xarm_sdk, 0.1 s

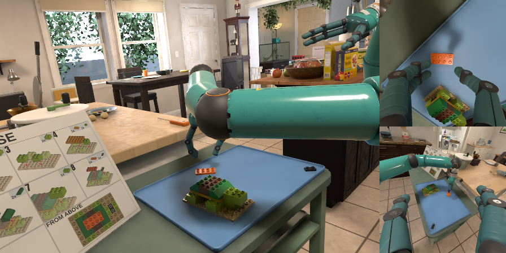R 390 19 1173, 36 86 -37, 93 -31 18, 126, tips 0 -75 146, 12 74 147, -12 74 147. L 603 304 879, 6 1 -100, -58 -81 -4, 45, tips 0 32 145, 12 -30 147, -12 -31 147. Base. Camera -44 749 1182, 82 -50 -27, -54 -83 -10
right.set_servo_cartesian([389.7, 19.4, 1173.0, 153.3, -65.7, 96.2])
right.set_gripper_position(850)
right.move_thumb(0.0, -74.9, 145.6)
right.move_index(11.5, 73.6, 146.7)
right.move_middle(-11.5, 73.6, 146.7)
left.set_servo_cartesian([602.6, 304.1, 879.1, -177.8, -2.4, -35.8])
left.set_gripper_position(305)
left.move_thumb(0.0, 31.8, 145.5)
left.move_index(11.5, -30.4, 146.9)
left.move_middle(-11.5, -30.7, 146.9)
base.move(0.0, 0.0, 0.0)

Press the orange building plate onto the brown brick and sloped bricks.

right.set_servo_cartesian([389.2, 19.5, 1173.3, 153.3, -65.8, 96.3])
left.set_servo_cartesian([606.5, 302.6, 859.7, -179.1, -0.2, -34.2])
left.move_thumb(0.0, 32.5, 145.3)
left.move_index(11.5, -29.9, 146.9)
left.move_middle(-11.5, -31.4, 146.8)
base.move(-0.1, 0.0, 0.0)
